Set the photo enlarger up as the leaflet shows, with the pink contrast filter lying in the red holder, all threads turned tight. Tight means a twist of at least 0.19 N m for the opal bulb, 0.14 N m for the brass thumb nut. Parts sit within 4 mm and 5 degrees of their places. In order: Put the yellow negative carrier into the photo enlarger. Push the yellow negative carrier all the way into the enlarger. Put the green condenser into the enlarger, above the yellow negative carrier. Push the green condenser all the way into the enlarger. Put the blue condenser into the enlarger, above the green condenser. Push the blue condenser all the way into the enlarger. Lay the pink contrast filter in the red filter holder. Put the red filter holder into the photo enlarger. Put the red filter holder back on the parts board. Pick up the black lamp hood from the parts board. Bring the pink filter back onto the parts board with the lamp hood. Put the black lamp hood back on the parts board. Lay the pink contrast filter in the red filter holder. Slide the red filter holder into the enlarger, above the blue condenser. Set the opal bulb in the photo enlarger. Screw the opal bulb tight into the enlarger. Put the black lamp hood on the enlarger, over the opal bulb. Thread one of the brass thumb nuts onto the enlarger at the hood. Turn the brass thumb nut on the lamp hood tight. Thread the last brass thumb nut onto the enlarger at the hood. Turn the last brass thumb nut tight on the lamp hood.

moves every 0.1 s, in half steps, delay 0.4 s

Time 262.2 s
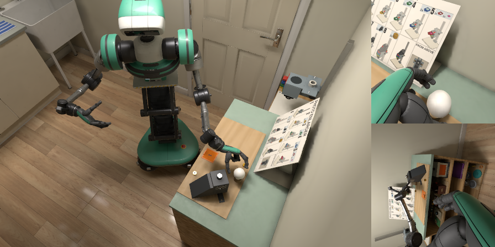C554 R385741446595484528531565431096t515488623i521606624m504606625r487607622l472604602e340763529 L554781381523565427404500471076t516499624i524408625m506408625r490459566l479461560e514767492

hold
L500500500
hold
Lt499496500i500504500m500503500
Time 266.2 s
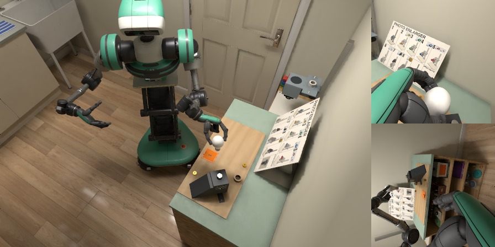C554 R384741446595484528531565431096t515488623i521606624m504606625r487607622l472604602e340763529 L527733395522565427404499471049t515485625i524421625m506421625r490457556l478458551e509761482

B494512508
B490521514
B486529519
B483536523
B480542527
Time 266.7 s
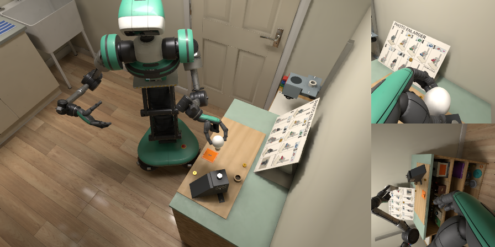C554 R386742446594483528532565431096t515488623i521606624m504606625r487607622l472604602e341763529 L529733396523565428405500470049t515485625i524421625m506421625r490457556l478458551e511760484

B478546530
B477548532
B477548532
B477547532
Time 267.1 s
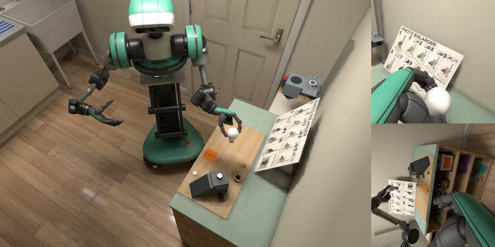C554 R406741450592484534536565433096t515488623i521606624m504606625r487607622l472604602e355763531 L552733410527565429407499464049t515485625i524421625m506421625r490457556l478458551e528760496

B478545530
B480541527
B483535523
L496498499500500498500 B487528519
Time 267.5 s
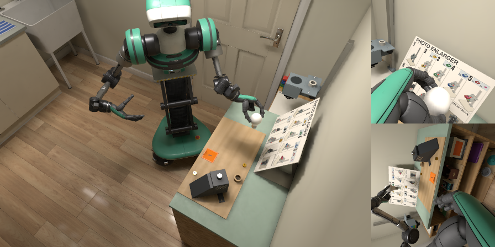C554 R433741458589484543542565437096t515488623i521606624m504606625r487607622l472604602e375763533 L582733432533565432410499456049t515485625i524421625m506421625r490457556l478458551e550760515

B491520514
B495512508
hold
hold
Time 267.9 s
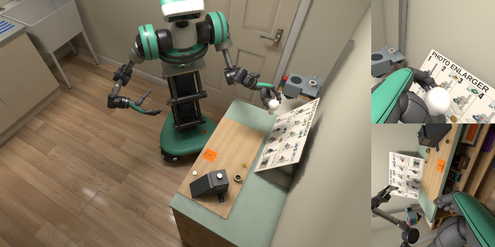C554 R452741466586484548546565440096t515488623i521606624m504606625r487607622l472604602e387763536 L602733449537565434413499450049t515485625i524421625m506421625r490457556l478458551e563760527

hold
hold
hold
hold
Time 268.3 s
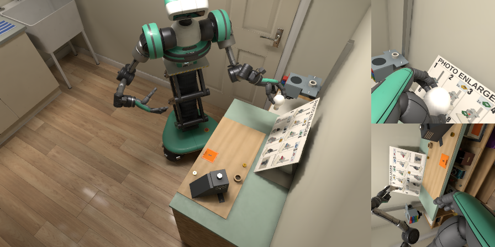C554 R457741468585484550547565441096t515488623i521606624m504606625r487607622l472604602e393763538 L608733454539565434414500448049t515485625i524421625m506421625r490457556l478458551e569761534

hold
hold
L508502511
L522508527500498500500
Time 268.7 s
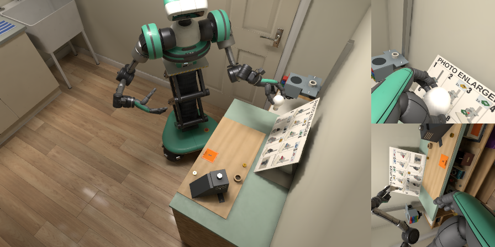C554 R457741468585484550547565441096t515488623i521606624m504606625r487607622l472604602e393763538 L607733453539565435414500448049t515485625i524421625m506421625r490457556l478458551e568761534

L541514550500496500500
L557518569500494500500
L567522580498492500500e512532558
L571524585498492500500e500534559
